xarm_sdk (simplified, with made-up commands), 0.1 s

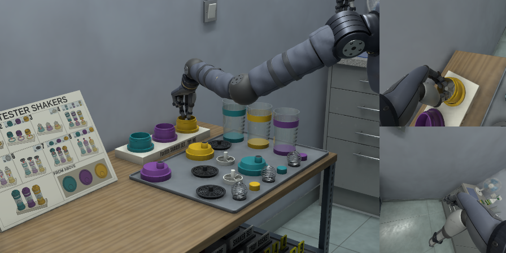R 590 -30 448, 0 0 -100, 100 0 0, 96, tips 15 -12 123, 21 106 124, 4 106 125, -13 107 122, -28 104 102. L 614 556 90, 0 1 -100, -99 -17 0, 15, tips 15 -34 124, 23 -62 126, 6 -66 126, -10 -43 56, -22 -42 51. Base. Camera -1439 1007 738, 93 -21 -31, -22 -98 0
right.set_servo_cartesian([589.9, -30.4, 448.2, -179.9, 0.0, 90.0])
right.set_gripper_position(850)
right.move_thumb(14.9, -12.0, 123.1)
right.move_index(21.1, 105.6, 124.2)
right.move_middle(3.9, 106.3, 125.3)
right.move_ring(-12.5, 106.7, 121.6)
right.move_little(-28.2, 104.4, 102.2)
left.set_servo_cartesian([614.2, 556.1, 90.2, -180.0, 0.4, -80.3])
left.set_gripper_position(132)
left.move_thumb(14.6, -33.6, 123.8)
left.move_index(23.4, -61.7, 125.6)
left.move_middle(5.6, -65.5, 125.7)
left.move_ring(-10.1, -43.2, 55.9)
left.move_little(-21.8, -41.8, 51.1)
base.move(0.0, 0.0, 0.0)

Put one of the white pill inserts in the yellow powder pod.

right.set_servo_cartesian([588.6, -30.8, 448.9, -180.0, 0.0, 90.0])
left.set_servo_cartesian([575.6, 547.5, 109.9, -180.0, 0.3, -80.3])
left.set_gripper_position(223)
left.move_thumb(14.6, -26.6, 124.8)
left.move_index(23.4, -67.6, 125.6)
left.move_middle(5.6, -67.5, 125.7)
left.move_ring(-10.1, -43.2, 58.9)
left.move_little(-21.8, -41.8, 54.1)
